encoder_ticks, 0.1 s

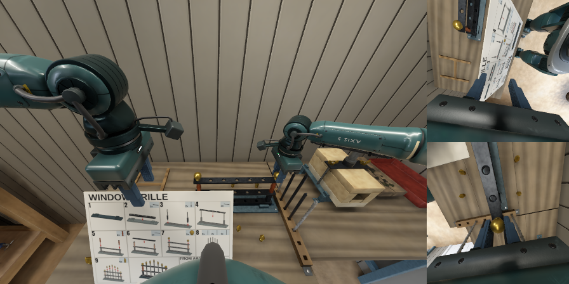R joints 95 51 -104 102 -89 79 -40, 460 -240 198, 0 0 -100, 100 2 0, 27. L joints 126 46 -102 132 -61 86 -8, 296 147 360, 0 1 -100, -100 -1 0, 49. Torso joints 495. Base. Camera 115 0 617, 80 0 -60, 0 -100 0
3124,2627,863,3213,1030,2947,1590,27,3487,2572,891,3546,1349,3022,1961,49,495,0,0,2048

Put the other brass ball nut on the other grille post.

3119,2627,860,3210,1028,2942,1587,18,3464,2524,880,3480,1330,3014,1980,49,495,0,0,2048
